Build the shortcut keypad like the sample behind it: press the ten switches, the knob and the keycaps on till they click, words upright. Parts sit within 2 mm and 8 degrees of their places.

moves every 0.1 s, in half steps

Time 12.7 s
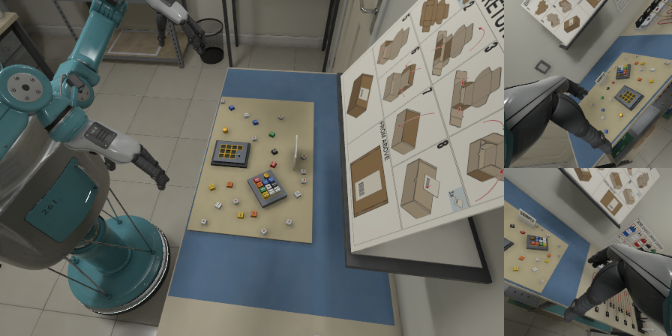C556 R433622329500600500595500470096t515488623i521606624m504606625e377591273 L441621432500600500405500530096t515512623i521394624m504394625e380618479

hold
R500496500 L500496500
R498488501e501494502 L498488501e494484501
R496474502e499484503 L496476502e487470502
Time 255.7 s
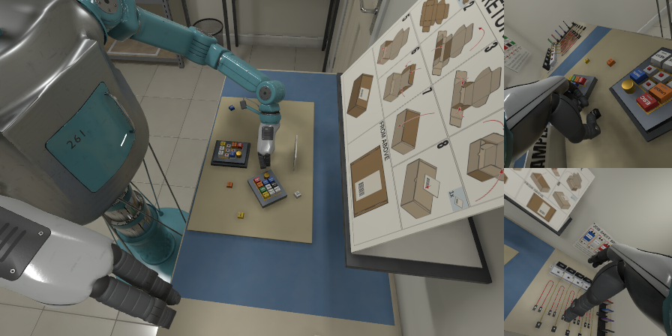C556 R459572265500600500595500469096t515488623i521606624m504606625e382563243 L498699389500600500506500600010t517471606i518435607m506457574e448638457

L500528500
L500520500
L500512500
hold
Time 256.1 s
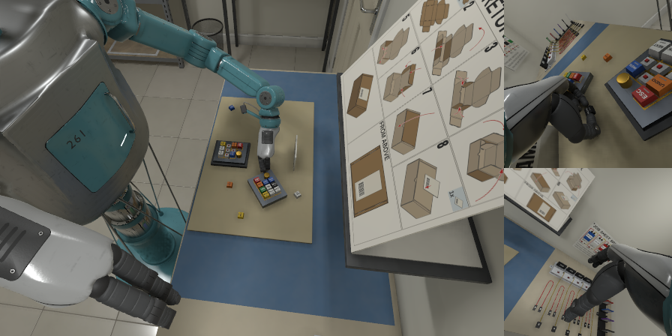C556 R459572265500600500595500469096t515488623i521606624m504606625e382563243 L498703389500600500506500600010t517471606i518435607m506457574e448640456

hold
L500500500
hold
hold
Lt500495500i500505500
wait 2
Li500505500
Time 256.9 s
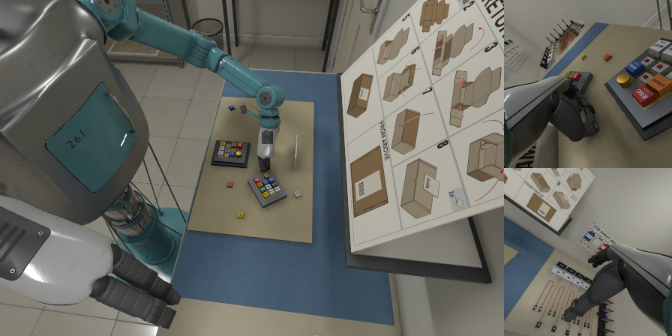C556 R459572265500600500595500469096t515488623i521606624m504606625e382563243 L498703389500600500506500600004t517467606i518439608m506457574e448640456

Lt500502499i500502499m500500499
Lt501500499i501503498m500500497
hold
Lt500497499i500502499m500500497
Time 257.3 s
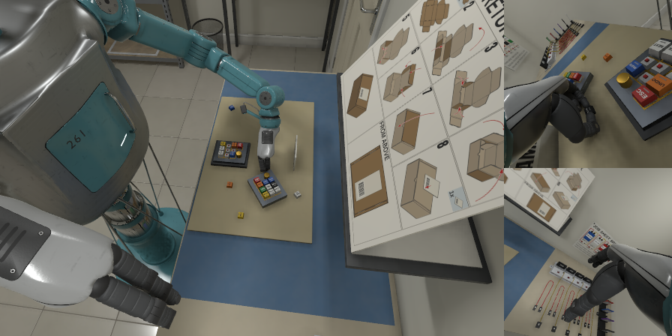C556 R459572265500600500595500469096t515488623i521606624m504606625e382563243 L498703389500600500506500600005t518468606i519440607m506457572e448640456

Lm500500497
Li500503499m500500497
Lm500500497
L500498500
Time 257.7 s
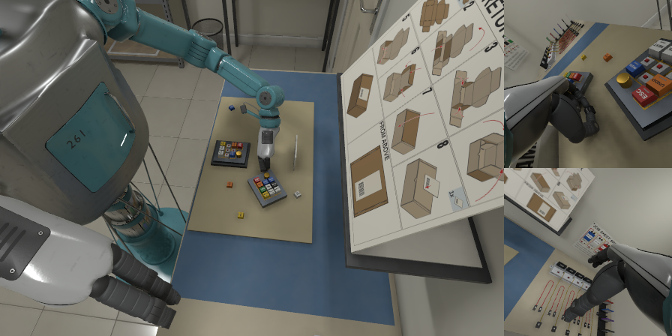C556 R459572265500600500595500469096t515488623i521606624m504606625e382563243 L498703389500600500506500600004t518467606i518440608m506457568e448640456

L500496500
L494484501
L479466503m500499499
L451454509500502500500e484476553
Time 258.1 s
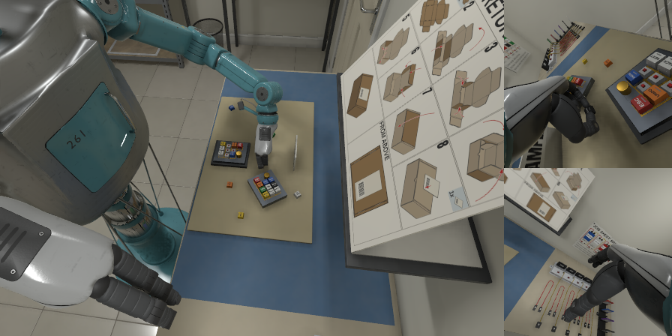C556 R459572265500600500595500469096t515488623i521606624m504606625e382563243 L495698390501600500506500600004t518467606i518440608m506456567e447639458

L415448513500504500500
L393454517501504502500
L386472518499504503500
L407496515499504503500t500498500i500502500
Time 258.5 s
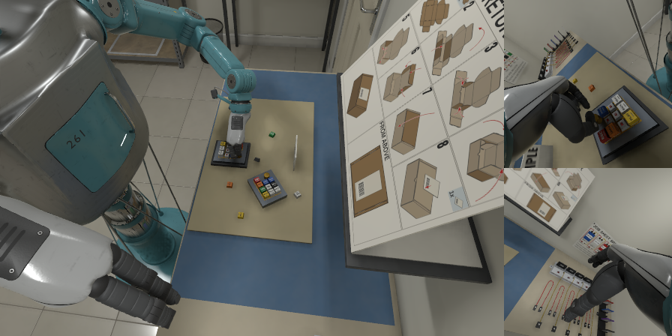C556 R459572265500600500595500469096t515488623i521606624m504606625e382563243 L473690393501600500509500600002t518466605i519443607m506456566e439632473

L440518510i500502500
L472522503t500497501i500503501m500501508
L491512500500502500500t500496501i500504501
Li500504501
